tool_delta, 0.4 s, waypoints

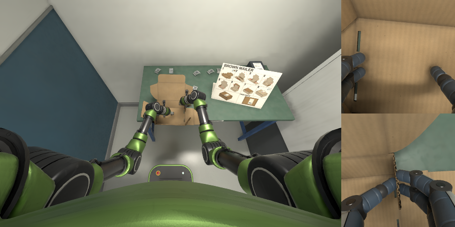R 119 841 529, 9 94 34, 100 -9 -4, 0, tips 0 -8 143, 12 5 145, -12 5 146. L -47 892 472, -2 95 32, 100 4 -3, 93, tips 0 56 146, 12 -54 147, -12 -55 147. Base. Head 0 62. Camera 913, 0 88 47, 100 0 0

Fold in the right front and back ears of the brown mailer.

R495498510500498499500t500524486i500478488m500479488 L503500487499499500493t500499501i500500500m500511502 B500500500
